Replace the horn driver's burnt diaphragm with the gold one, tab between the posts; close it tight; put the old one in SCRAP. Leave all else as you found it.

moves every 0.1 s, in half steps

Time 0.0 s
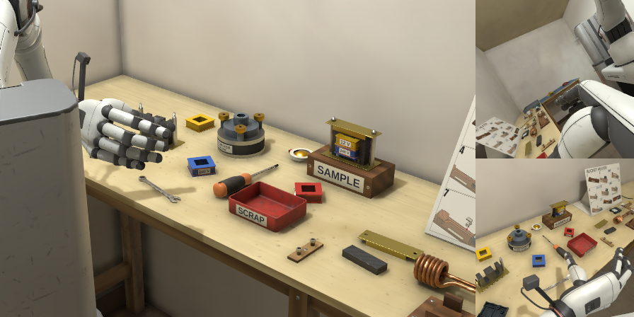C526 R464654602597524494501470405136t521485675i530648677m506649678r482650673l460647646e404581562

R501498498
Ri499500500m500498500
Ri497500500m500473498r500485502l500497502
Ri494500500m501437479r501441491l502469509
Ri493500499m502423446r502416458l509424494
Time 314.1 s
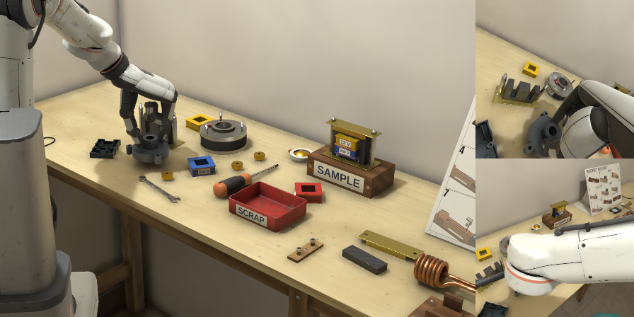C526 R451684658500600499589500545016t521540676i522591678m510564589r486560580l469559572e413573546

R499532497
R499516497
hold
hold
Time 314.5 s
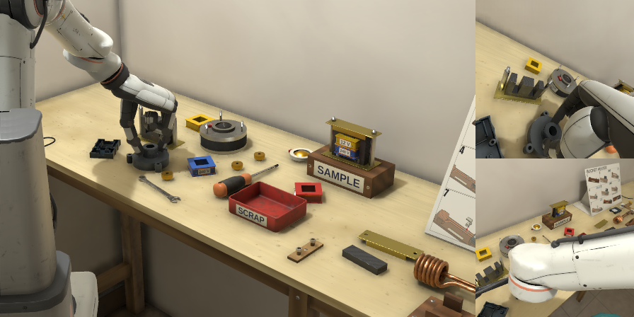C526 R451688658500600500589500545016t521540676i522591678m510564589r486560580l469559572e413573548

R501498498
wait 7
Rt501512497i502489497
R501500498t500504499i500496499
R501502498t500499500i500501500
Rt500499500i500501500
Rt500498500i500502500
R500502500t500498500i500502500r501500500l499500500
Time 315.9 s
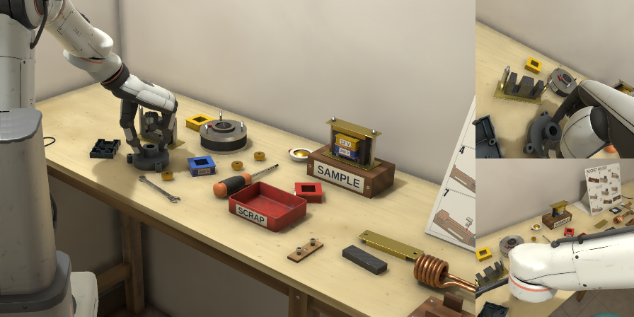C526 R451688658500600499589500545019t521538676i521593678m509564589r486560580l469559572e413573548

Rt500495500i500506500m500499502r501499501l500499501
R500498500503500499500t500493500i500508500m500499508r500500505l500498505
Ri500507500m500499508r499498505l501499504
R499498497500500500500m499500509r499498510l501498508
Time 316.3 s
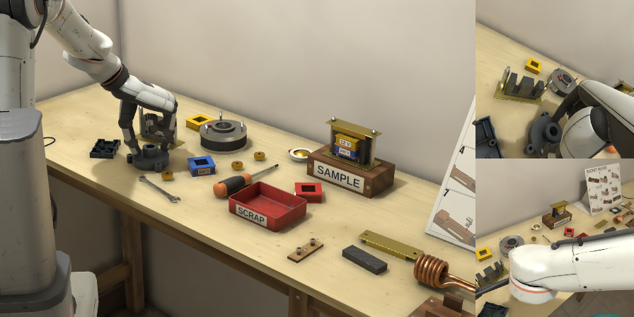C526 R451689658501600500589499545029t521532676i521601678m510562595r486559584l468557576e413573548

Rm499500508l501500505
R501498498m500499507r500499506l500500504
R501496498r500500503l501500502
R501482498m500500503r500500503l501500502
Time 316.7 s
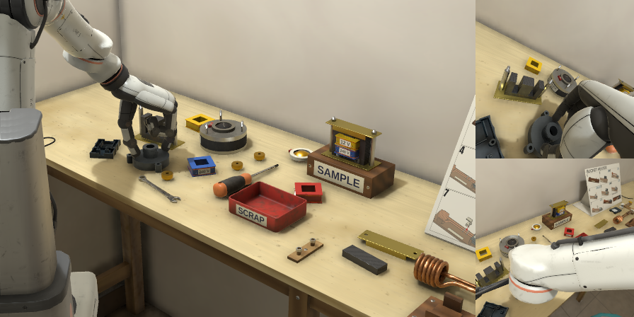C526 R451689658500600500589500545030t521531676i521603678m509561604r486557592l469557582e413573548

R501464498
R501440498l500499502
R503424499
R520420502
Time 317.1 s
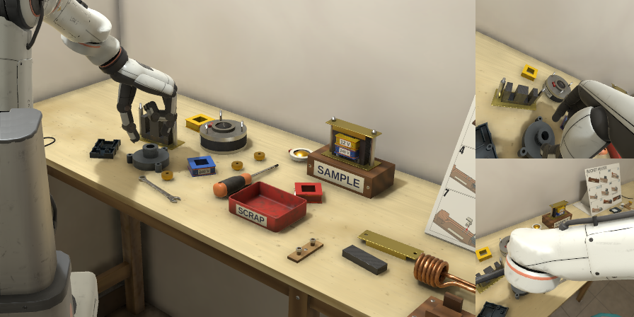C526 R451677658500600500589499545030t521531676i522603678m509562605r486557594l469556584e412572543

R544430508
R568458517
R585484525l501500500
R587498538
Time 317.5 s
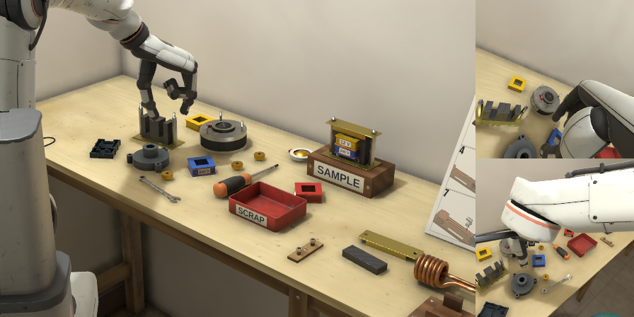C526 R465667661500600500589500545030t521531676i522603678m509562605r486557594l469556584e415573545

R582500551
R576500560
R572500565
R565498560
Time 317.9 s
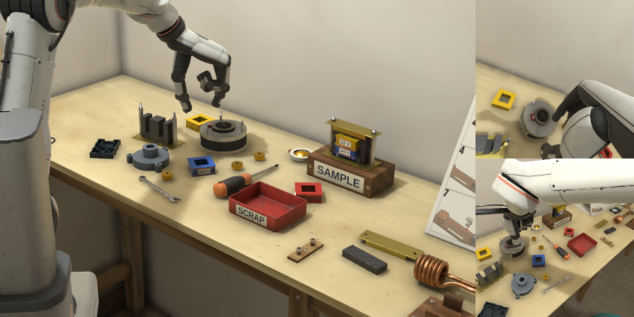C526 R482667673499600499589501545030t521531676i522603678m509562605r486557594l470556584e422578559

R557500553
R542504539
R524510522
R510506509
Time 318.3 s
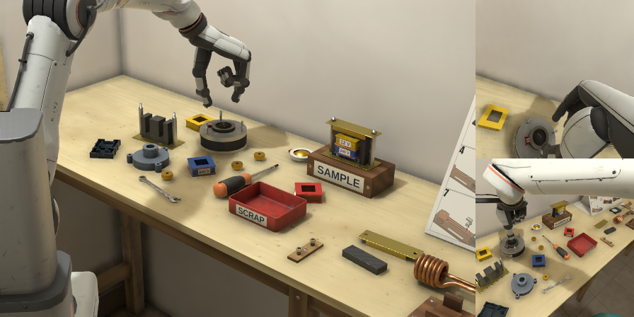C526 R491668682499600499589501545030t521531676i522603678m509562605r486557594l470556584e427584568

hold
hold
hold
hold
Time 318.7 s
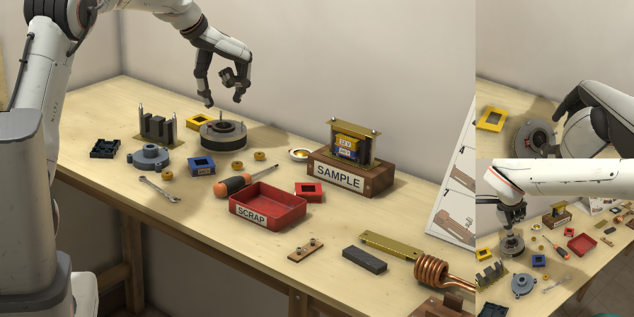C526 R492669683500600500589500545030t521531676i522603678m509562605r486557594l470556584e427584568

hold
Rt501499501i500502501
Rt500490502i499512502
Rt500475503i499527502
Rt501467501i500537499
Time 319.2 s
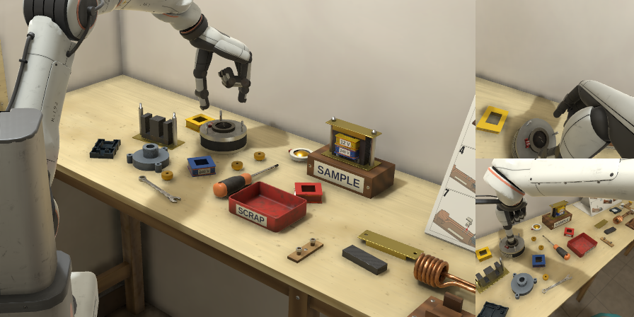C526 R492669683500600500589500545058t521513679i520623681m509562605r486557594l470556584e427584568

Rt501467498i501530497
Rt500477496i501518496
hold
hold
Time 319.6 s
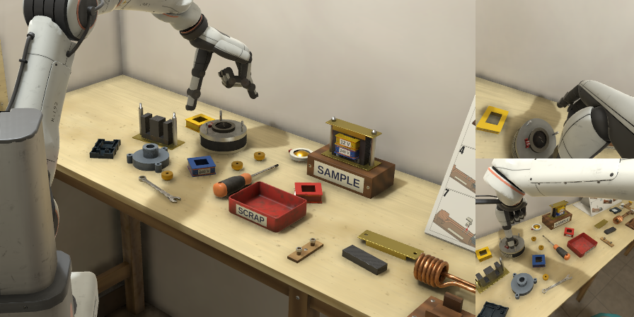C526 R492669683500600500589500545099t521484675i521648676m509562606r486557594l470556584e427584568

hold
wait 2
R499500497500498500500t500508502i500497501
R499504497500496500500t500513502i500492502
R501504498501494498500t500516501i500488501
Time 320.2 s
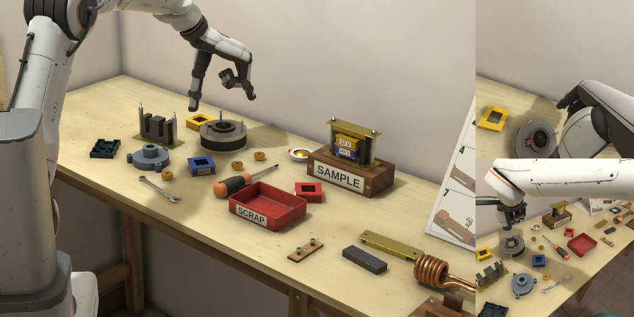C526 R492670683500600500588500547086t521494677i522640679m509562606r486557594l470556584e427584568

R501504496501492498500t500511500i500490500
R499504496502488501500t500509500i500493499
R499504497502484501500t500511500i500492499
R501502498500482500500t500512500i500489500
